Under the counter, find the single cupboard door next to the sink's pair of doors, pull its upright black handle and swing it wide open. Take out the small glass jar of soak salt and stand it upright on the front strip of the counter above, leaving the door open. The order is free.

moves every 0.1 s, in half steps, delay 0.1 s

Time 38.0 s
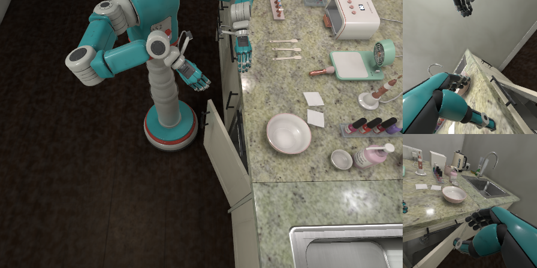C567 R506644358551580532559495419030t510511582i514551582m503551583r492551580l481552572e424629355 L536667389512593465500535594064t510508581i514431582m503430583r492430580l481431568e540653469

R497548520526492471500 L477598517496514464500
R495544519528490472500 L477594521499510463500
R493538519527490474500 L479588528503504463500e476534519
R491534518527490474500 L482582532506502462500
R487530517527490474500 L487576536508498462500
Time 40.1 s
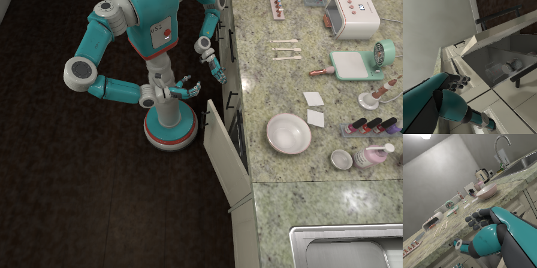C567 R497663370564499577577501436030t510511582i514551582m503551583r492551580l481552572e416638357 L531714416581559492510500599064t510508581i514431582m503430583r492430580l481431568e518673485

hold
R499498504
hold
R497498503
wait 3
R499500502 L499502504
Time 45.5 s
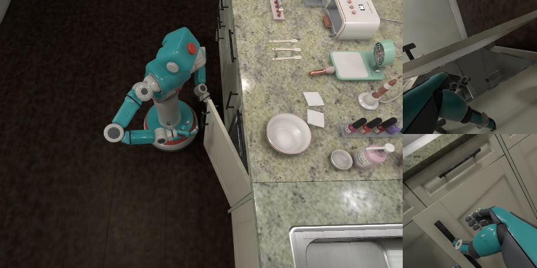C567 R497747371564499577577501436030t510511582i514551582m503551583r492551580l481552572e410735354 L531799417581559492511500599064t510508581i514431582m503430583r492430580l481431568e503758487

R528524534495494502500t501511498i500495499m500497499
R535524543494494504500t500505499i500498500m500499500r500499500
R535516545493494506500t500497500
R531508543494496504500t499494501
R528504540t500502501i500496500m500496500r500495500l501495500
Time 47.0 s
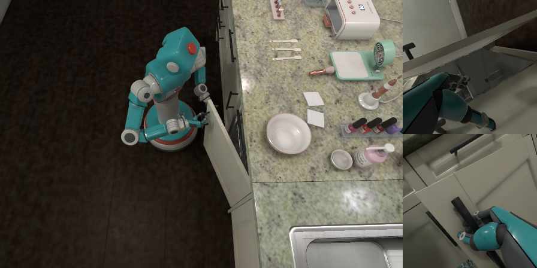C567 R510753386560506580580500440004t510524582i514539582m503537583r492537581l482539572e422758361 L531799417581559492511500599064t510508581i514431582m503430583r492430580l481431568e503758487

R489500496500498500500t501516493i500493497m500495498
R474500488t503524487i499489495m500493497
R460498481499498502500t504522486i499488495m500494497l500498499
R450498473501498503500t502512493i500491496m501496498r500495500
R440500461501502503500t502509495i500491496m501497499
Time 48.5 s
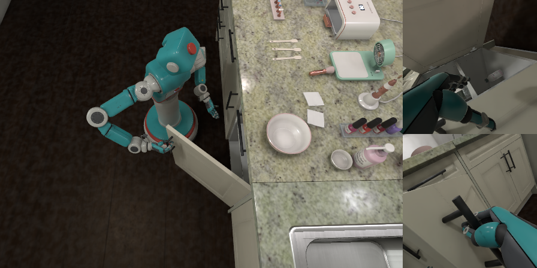C567 R469753345585506553553506415000t510530580i514537583m503534582r492534580l481541573e395720367 L531799417581559492510500599064t510508581i514431582m503430583r492430580l481431568e503758487

R456500407504536501500
R458500406504536501500l500495499
R463500403504534501500l500494499
R472500404503532503500l500494498
R478500409503528503500
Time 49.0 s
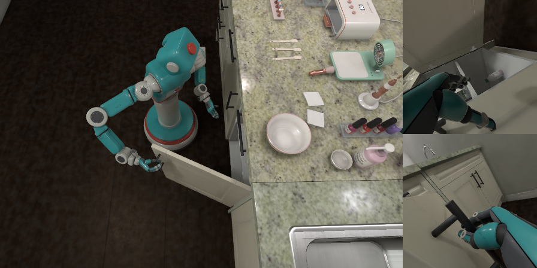C567 R458753319597505525525509404002t510524582i514536582m503537583r492537580l481539573e396722364 L531799417581559492511500599064t510508581i514431582m503430583r492430580l481431568e503758487

R485500413504524501500t500501500
R489500419504520501500t500502500l500495499
R491500426504516501500
R495500432502514501500t500503499
R499500440502510501500t500504499l501496498
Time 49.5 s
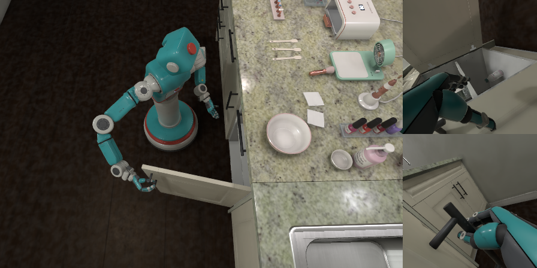C567 R454752297600506508507512401004t510523583i514536582m503537583r492537580l481538573e404728357 L531799417581559492511500599064t510508581i514431582m503430583r492430580l481431568e503758487

R501500447502508501500
R501500456t500505499
R501502462504504501500t501501499i500504500m500504500r500504500l501500499e554510471
R503502469t501490499i500513500m500511500r500513500l502507500
R503498475t500488499m500512500l501509500
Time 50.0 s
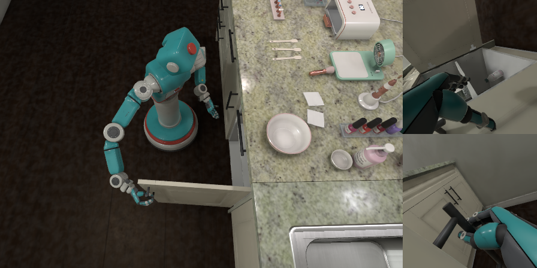C567 R454753284600505503502514401006t510523582i514539582m503539583r492539580l482539572e416731350 L531799417581559492510500599064t510508581i514431582m503430583r492430580l481431568e503758487

R505498487t500489499l501508500
Rt500495500l500507500
R503498503t500499500l499504500
Rt500501501
Rl499501500
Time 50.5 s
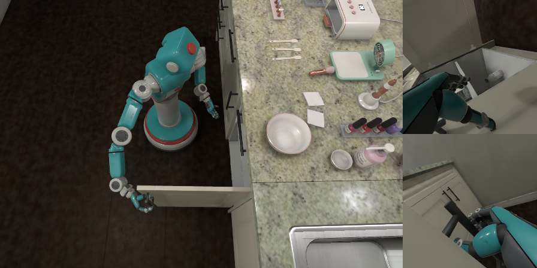C567 R454753281600506502502514401027t510512582i514549582m503549583r492550580l482550572e420733349 L531799416581559492510500599064t510508581i514431582m503430583r492430580l481431568e503758487

hold
hold
R502496505
hold
R502496505
hold
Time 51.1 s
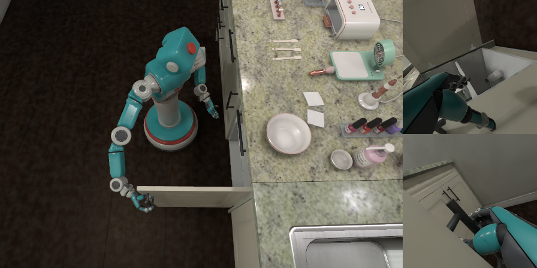C567 R455753281600506502501514401026t510513582i514549582m503549583r492550580l482551572e419732349 L531799416581559492510500599064t510508581i514431582m503430583r492430580l481431568e503758487

hold
R483498506500504500500 L514492486500498496500
R463496508500508500500 L527486467499498491500
R444494507500510500500 L537480452499496487500
R434492505500512500500 L542478443497496484500
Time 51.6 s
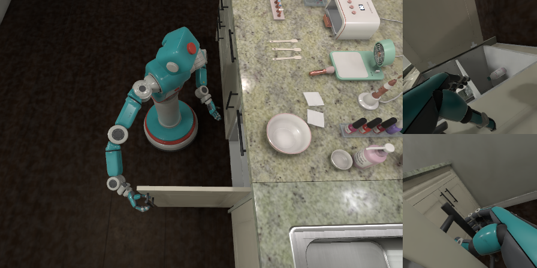C567 R448752282600506498497514401026t510513582i514549582m503549583r492550580l482551572e414731351 L536797410584554493509500600064t510508581i514431582m503430583r492430580l481431568e505762482

R429488508500514500500 L541476436498496482500
R427486511498514499500 L537478435499494480500
R431486513497512501500 L527480438499494480500
R445488511500508500500 L522482442498496482500
R467492509500504500500 L515486448499496485500
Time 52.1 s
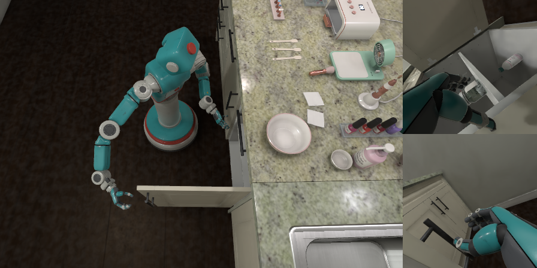C567 R430750283599506487486514402026t510513582i514549582m503549583r492550580l482551572e406729355 L545791394592539497504500600064t510508581i514431582m503430583r492430580l481431568e508772465

L508490456499496487500
L503494474499498491500
hold
hold
hold
hold
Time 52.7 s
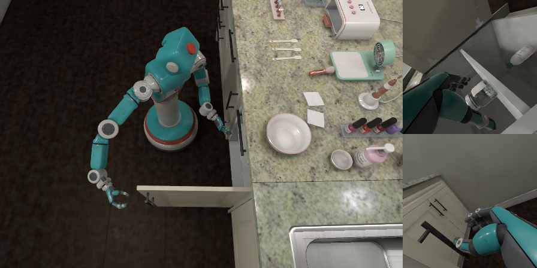C567 R428750284599506486486514402026t510513582i514549582m503549583r492550580l482551572e406729356 L546790387595532498502500600064t510508581i514431582m503430583r492430580l481431568e508774459

hold
Lt500502499i500497498m500499499
Lt500508496i500491495m500494497r500497498l500499499
Lt499513493i500487492m500487493r500490495l500495497
Lt500514490i500486490m500486491r500488493l499490492
Li500490492r500488492l499488490
Lm500493494l498490490
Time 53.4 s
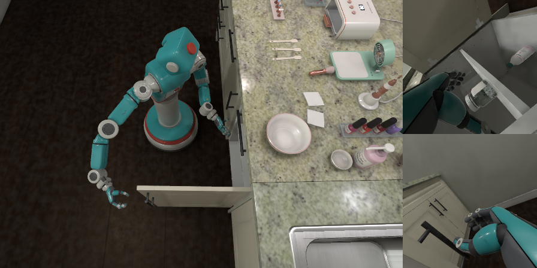C567 R429750284599506486486514402026t510513582i514549582m503549583r492550580l482551572e406729356 L546790387595532498502500600064t510523572i514415572m503416574r492418573l481423561e508774459

Lt500502498m500496497r500494495
hold
L503500499t500498502i500505504m500505504r500505504l501504505
L517500483500496500500t500496503r500505504l501504505
L532500465500490500500m500505504r500505504l501504504
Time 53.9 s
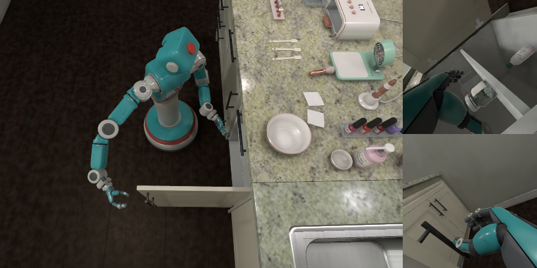C567 R429749284599506486486514402026t510513582i514549582m503549583r492550580l482551572e406729356 L547790386595532499501500600064t510523572i514416573m503416574r492416572l480421559e508774457

L545502453500486500500t500497502i500504503m500505503r500505503l501504503
L556502448500484500500t500498502i500504503m500505503
L561502450500482500500t500498502i500504503e536488421
L561502456497480501500t500497502e546478428
L559500468498480499500t500497502i500501500m500499500e545474438
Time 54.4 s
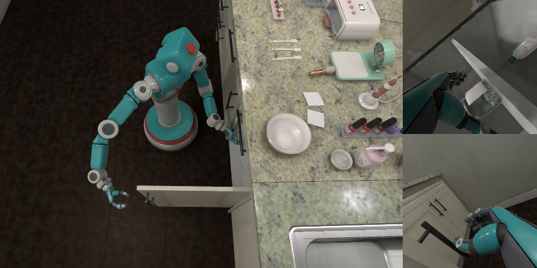C567 R429750284599506486486514402026t510513582i514549582m503549583r492550580l482551572e406729356 L562791373594533514485500599064t510518575i514422577m503422578r492421575l481425562e515773438

L557498479500482500500t500493503i500504502m500503501
L551498489500484500500t500501500i500500501m500500501
L544498497500486500500t500497502i500501501m500501501r500505503l500504504
L535500502500488500500t500485504i500507502m500505501
L528498506500490500500t500496502i500505503m500505503
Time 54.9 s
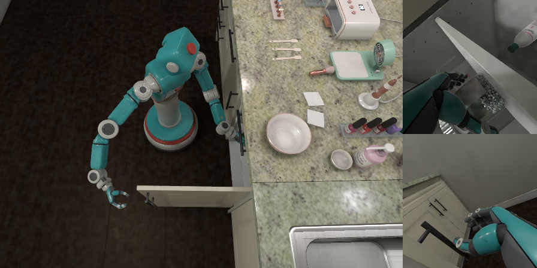C567 R429750284599506486486514402026t510513582i514549582m503549583r492550580l482551572e406729356 L574791370591532527471500596064t510511579i514425579m503424579r492425578l481427565e521767428

L515498506t500500501i500501501m500502501r500502501
Lt500492502i500505502m500503501
Lt500502499i500501500m500500501
L499498502t500492502i500504502m500502501r500506502l500505503
Lt501481502i500510503m500505501
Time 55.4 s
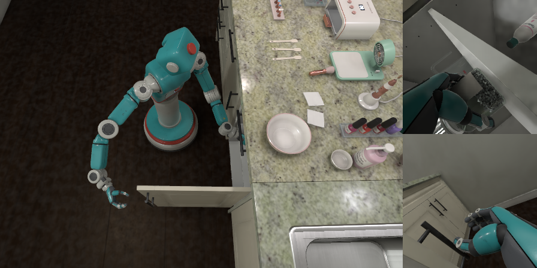C567 R428750284599506486486514402026t510513582i514549582m503549583r492550580l482551572e406729356 L577791370590532529469500595064t510506581i514429581m503428582r492428579l481430567e521767426

Lt502464499i500519503m500510501
Lt502461495i499521502m500510500r500507501l501500500
Lt502460494i499523502m500513501r500508502
L497492503t502458493i499527502m500515501l500501501
L495484502l500503502
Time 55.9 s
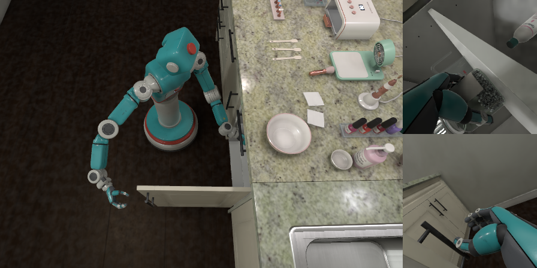C567 R429750284599506486486514402026t510513582i514549582m503549583r492550580l482551572e406729356 L576791370590532529469499595061t511502583i514431582m502431582r491431580l481431567e521767427

L491478501t501458492r501506501
L489478502
L492484504t498458492i500527501l501502501
L497492503e507496498
Lt496457492m501512500
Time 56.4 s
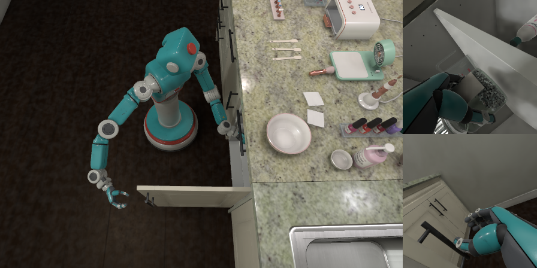C567 R429750284599506486486514402026t510513582i514549582m503549583r492550580l482551572e406729356 L574787370590532529469500595061t513503582i514432582m502432583r492433581l481433569e521767428

hold
hold
L482492504i499524501
L462488505e491508507
L445488505e490508509
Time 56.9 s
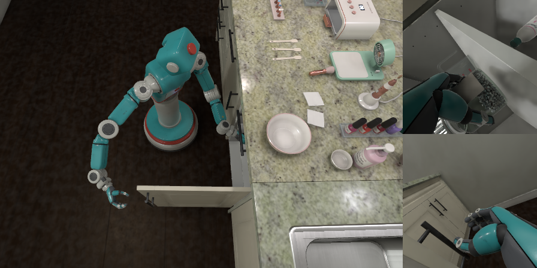C567 R429750284599506486486514402026t510513582i514549582m503549583r492550580l482551572e406729356 L571786371590532529469500595061t511503582i514432582m503432583r492432580l482433568e521768429

L436490506e487510512
L422492509500512500500e485514524
L413492510500524500500e484518539
L407488515500530500500
L407486515500532500500
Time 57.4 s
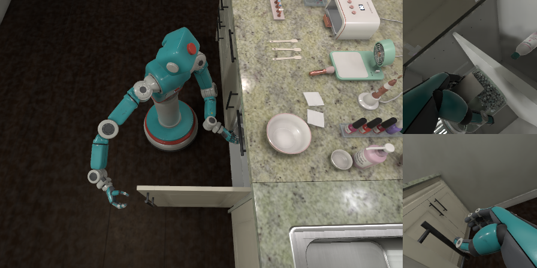C567 R429750284599506486486514402026t510513582i514549582m503549583r492550580l482551572e406729356 L550784372593532516483500599061t510503582i514432582m503432583r492432580l482433568e516772438

L415480515500530500500
L425476517498530499500
L439468516498528499500
L453462512500526500500
L466458511500524500500
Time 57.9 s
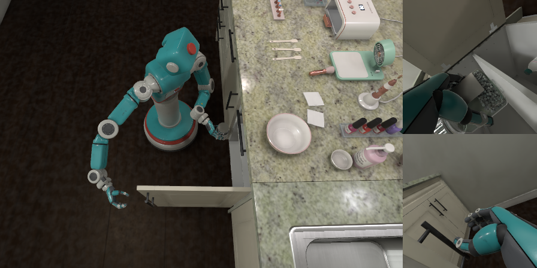C567 R429750284599506486486514402026t510513582i514549582m503549583r492550580l482551572e406729356 L531777375594532491509500600061t510503582i514432582m503432583r492432580l482433568e514774446

L476454508500522500500
L485452507500518500500
L492454505500514500500
L499470504i499525501l500501500
hold
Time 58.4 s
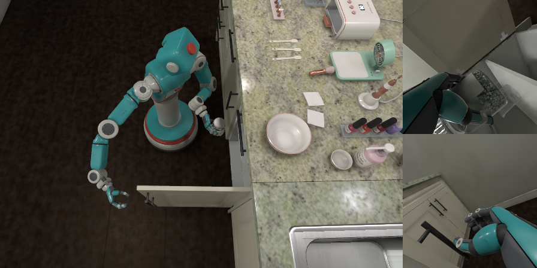C567 R429750284599506486486514402026t510513582i514549582m503549583r492550580l482551572e406729356 L527766376592533478524500597061t510503582i514432582m503432583r492432580l482433568e517773447

Lm501513500l500499499
Lt501457492l500497498
hold
R501494503 L499496502
R501490503e505496498 L499490502t503457492m500513500r500507501e503490499
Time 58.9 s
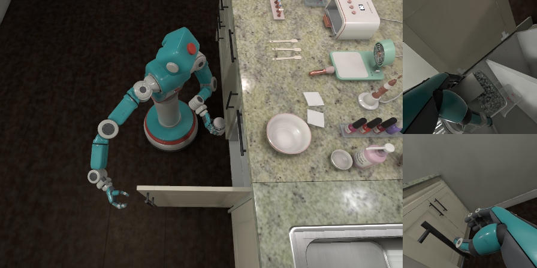C567 R429749284599506486486514402026t510513582i514549582m503549583r492550580l482551572e406729356 L527766376592533478524500597061t508503582i515432582m503432583r492431580l482430566e517773447

R500482504e504488500 L499482502e498484499
R500474504e504482500 L499476502e491478501
R500466504e507476498 L499470502e489472502
R500460504e507470498 L501460503498500499500e490462503
R500454504e507464498 L501454503e491458501
